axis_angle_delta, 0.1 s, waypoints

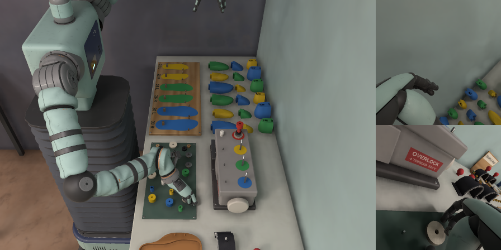R 397 -328 844, 7 8 -99, 70 -71 0, 28, tips 13 12 90, 13 67 91, 5 37 62. L 471 143 1347, 0 0 -100, -100 0 0, 81, tips 13 10 103, 18 -89 104, 3 -90 105. Base. Camera 411 -997 1873, -1 72 -70, 100 1 0

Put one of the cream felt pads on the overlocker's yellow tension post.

right rotation: -0.23 -0.27 0.94 0.6; gripper: 2.2; thumb: 0.0 0.4 0.0; index: 0.0 -0.5 0.0; middle: 0.0 0.0 0.0
left position: 0.0 -0.1 0.0; rotation: -0.51 -0.86 0.02 0.1
base: 0.0 0.0 0.0
